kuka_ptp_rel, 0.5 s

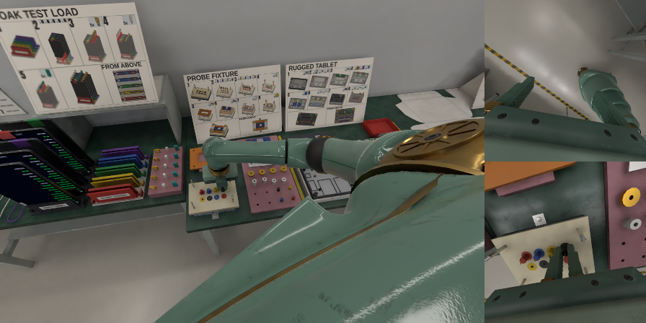R joints 36 33 -58 87 75 -99 104, 421 -207 41, 1 -1 -100, -49 -87 0, 10. L joints -1 103 -19 116 113 -74 44, 321 471 254, 0 0 -100, 0 -100 0, 110. Torso joints 426. Base. Head -38 53. Camera 95 -45 680, 47 -37 -80, -62 -79 0

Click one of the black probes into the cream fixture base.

R: PTP_REL {A1 -0.04, A2 0.05, A3 -0.03, A4 0.19, A5 -0.04, A6 -0.09, A7 0.18}
R: GRIP(0.5)
L: PTP_REL {A1 0.35, A2 0.28, A3 -0.51, A4 0.15, A5 0.01, A6 0.37, A7 -0.15}
